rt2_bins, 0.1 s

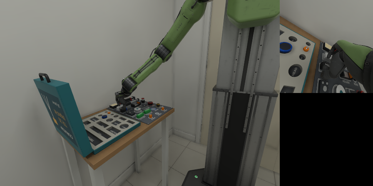R 220 -617 842, -11 -13 -98, -28 -95 16, 16, tips 17 24 107, 17 68 108, 7 44 74, -10 40 66. Base. Camera 756 -21 1159, -75 -60 -27, -61 79 -6

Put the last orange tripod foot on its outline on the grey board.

0 142 120 128 131 125 122 217 128 127 129 128 130 129 128 128 128 128 128 128 128 128 128
